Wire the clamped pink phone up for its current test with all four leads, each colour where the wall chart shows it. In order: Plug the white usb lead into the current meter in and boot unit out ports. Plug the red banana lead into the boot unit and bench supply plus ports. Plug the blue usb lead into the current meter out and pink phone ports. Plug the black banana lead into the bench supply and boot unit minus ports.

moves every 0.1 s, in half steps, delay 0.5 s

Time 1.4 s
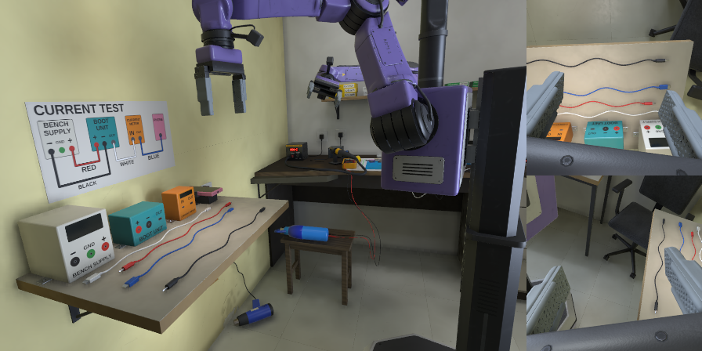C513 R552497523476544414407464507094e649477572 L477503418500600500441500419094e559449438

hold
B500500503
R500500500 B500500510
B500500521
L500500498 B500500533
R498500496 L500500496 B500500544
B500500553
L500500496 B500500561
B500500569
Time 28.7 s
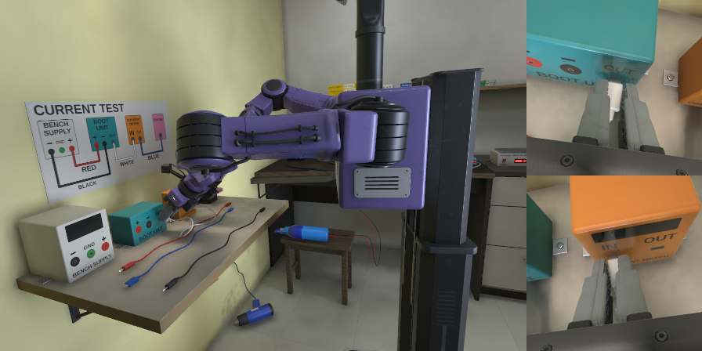C513 R427578496433568529539500592011e508490529 L416578469432568528538500593015e472514378

R495500504 L496500501
R502500499 L502500499
R504500499 L504500499
L504500499
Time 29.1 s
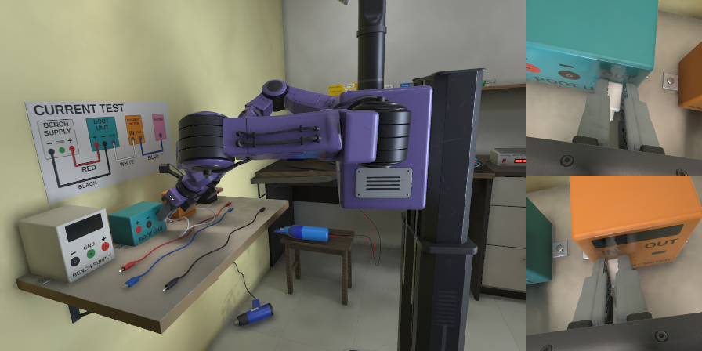C513 R426578496433569528539500592011e508491529 L415578470432568528538500592015e472514378

L504500499500500500500
hold
hold
hold
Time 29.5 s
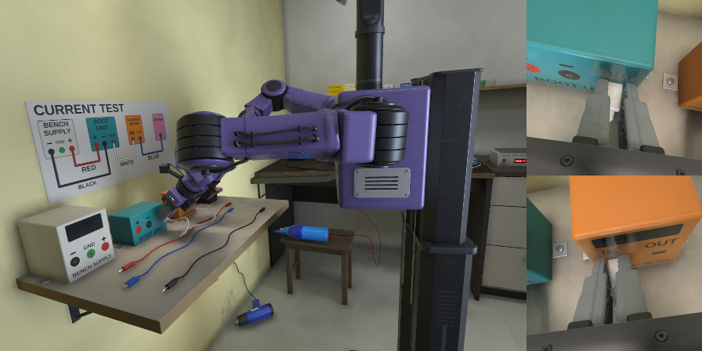C513 R426578496433568529540500592011e508490529 L415578470431567528538500593015e472513377

R502500499500502500510 L504500499499500498510
hold
hold
hold
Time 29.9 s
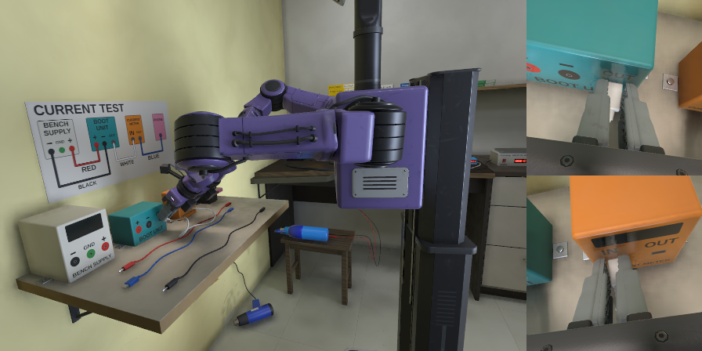C513 R426578496432567529540501592011e508490529 L415578470431567528538500593015e472513377

R505486496
R517462493
R530444497500508500511 L506486498
R546442508500526500500 L515462494
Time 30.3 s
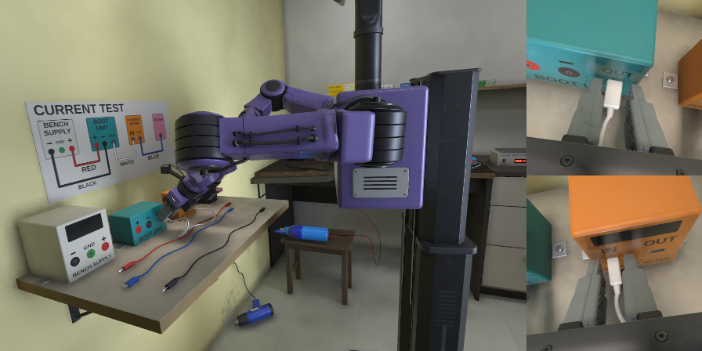C513 R426578496432567530541501591021e508490529 L415578469432567528538500593025e472513377

R546456516502532499500 L521452492
R533474513502526499500 L515462494e505450494
Le506442513
L500494500500500500507e509432524
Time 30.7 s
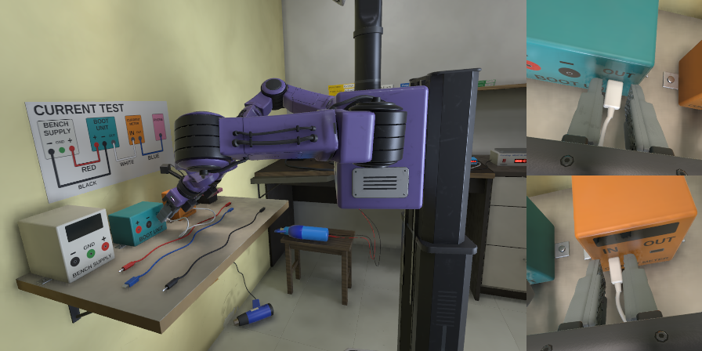C513 R428574495432567530541501591032e510487529 L415578469432568528538500593025e472513377

R513498511500516500500 L504490484500490500500e513428523
R532494524500534500500 L507478460500474500500e515432515
R552488535500554500500 L510470435500456500500
R562486541500564500500 L507472417500444500500
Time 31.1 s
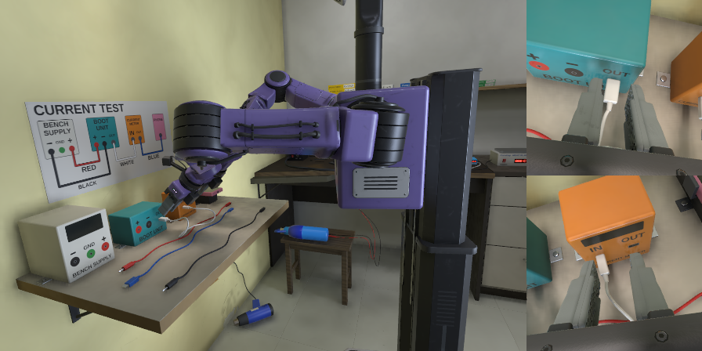C513 R434568497437567540553500585032e512482528 L418572468432567528538500593025e473507376

R500500500500500500500 L500500500500500500500
hold
hold
hold
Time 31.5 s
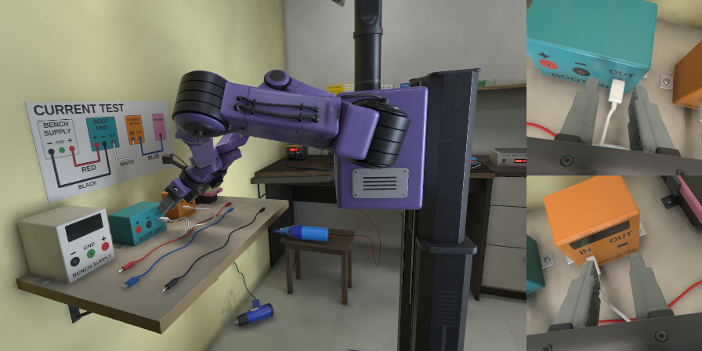C513 R438567500443567548565500576032e512481526 L418569464429567521528500596032e475496379

hold
R504498499 L503496495
R510496507500506500500 L501496481500492500500
R520496519500514500500 L499494461500482500500
